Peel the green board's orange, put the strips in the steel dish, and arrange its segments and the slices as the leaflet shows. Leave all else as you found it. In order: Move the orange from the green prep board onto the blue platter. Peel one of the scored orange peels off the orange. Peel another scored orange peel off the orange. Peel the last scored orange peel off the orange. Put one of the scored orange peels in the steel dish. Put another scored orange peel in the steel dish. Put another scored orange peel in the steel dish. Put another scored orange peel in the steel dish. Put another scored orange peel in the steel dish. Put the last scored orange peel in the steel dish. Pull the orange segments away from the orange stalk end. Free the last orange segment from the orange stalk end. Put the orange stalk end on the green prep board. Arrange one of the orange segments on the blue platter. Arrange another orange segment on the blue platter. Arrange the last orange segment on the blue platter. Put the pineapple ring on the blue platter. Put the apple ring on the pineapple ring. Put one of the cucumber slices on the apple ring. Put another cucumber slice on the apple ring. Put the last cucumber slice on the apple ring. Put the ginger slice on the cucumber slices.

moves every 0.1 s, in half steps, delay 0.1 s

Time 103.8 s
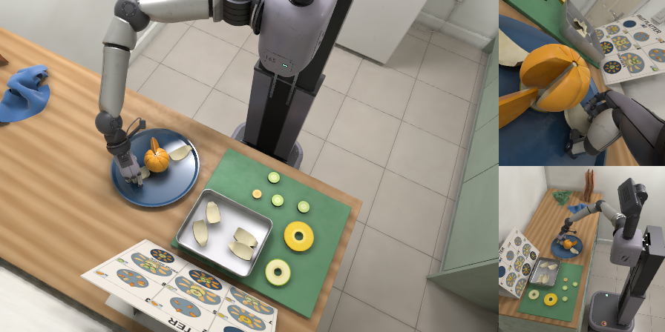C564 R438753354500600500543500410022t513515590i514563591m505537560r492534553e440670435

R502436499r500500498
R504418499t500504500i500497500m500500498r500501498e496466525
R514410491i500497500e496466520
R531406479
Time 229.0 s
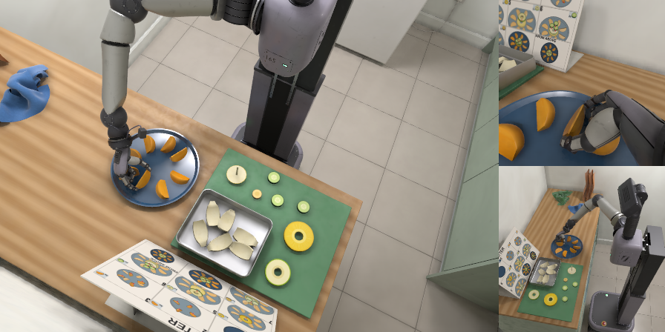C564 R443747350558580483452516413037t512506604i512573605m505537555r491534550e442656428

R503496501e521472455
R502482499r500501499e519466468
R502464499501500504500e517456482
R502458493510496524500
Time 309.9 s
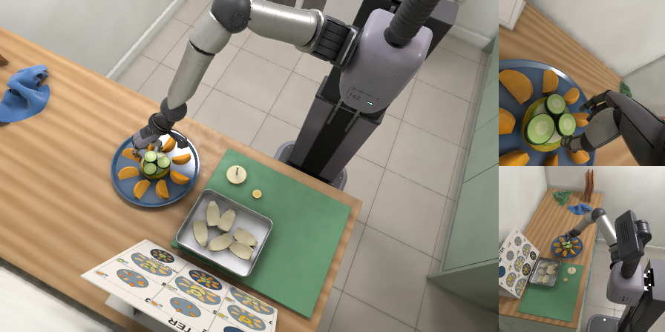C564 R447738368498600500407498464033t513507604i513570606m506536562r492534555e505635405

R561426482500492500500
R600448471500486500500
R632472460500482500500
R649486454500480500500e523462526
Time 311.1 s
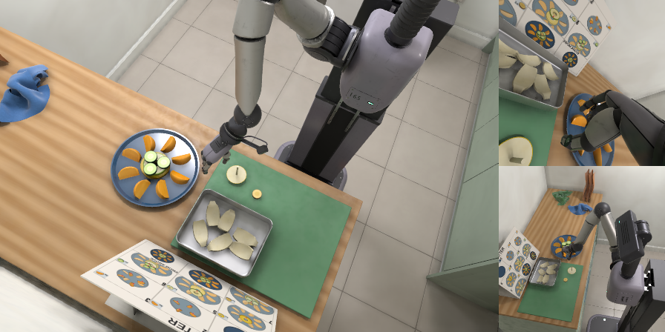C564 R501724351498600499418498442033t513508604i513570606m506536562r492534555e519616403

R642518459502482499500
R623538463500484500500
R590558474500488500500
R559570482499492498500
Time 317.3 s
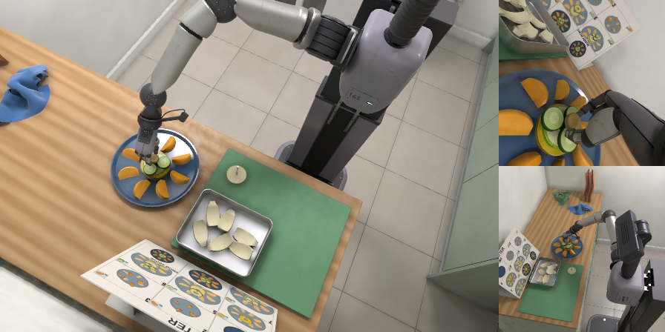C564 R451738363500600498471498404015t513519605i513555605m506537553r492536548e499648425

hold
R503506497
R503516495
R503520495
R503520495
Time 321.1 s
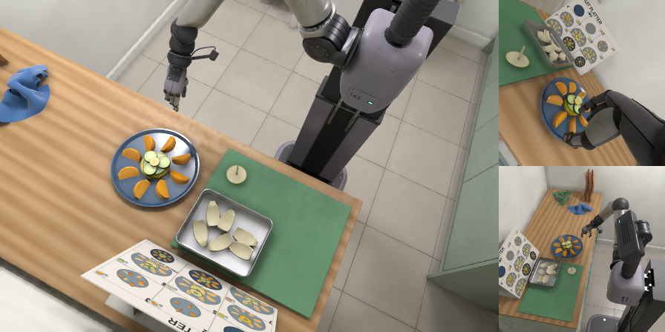C564 R470712399499600498471498404026t513513605i513566606m505536562r492534556e521612429

hold
hold
hold
hold
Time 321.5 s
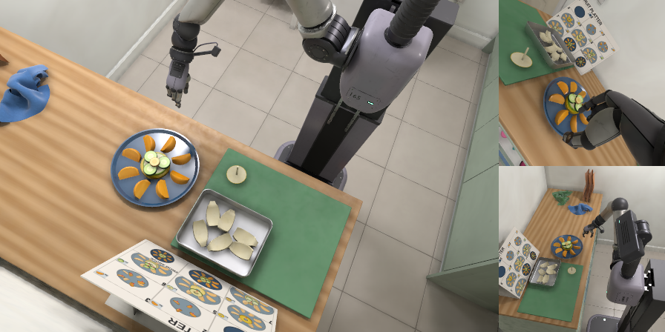C564 R471712400500600498471498404026t513513605i513566606m505536562r492534556e522611427

hold
hold
hold
hold
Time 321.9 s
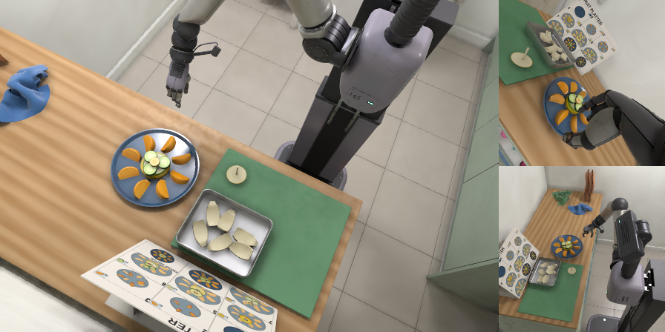C564 R471712400500600498471498404026t513513605i513566606m505536562r492534556e522611427

hold
hold
hold
hold
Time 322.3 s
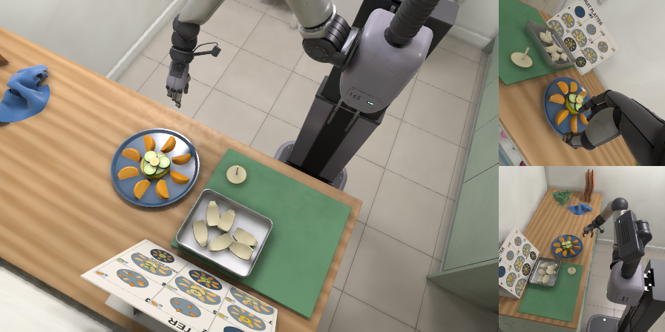C564 R471712400500600498471498404026t513513605i513566606m505536562r492534556e522611427

done
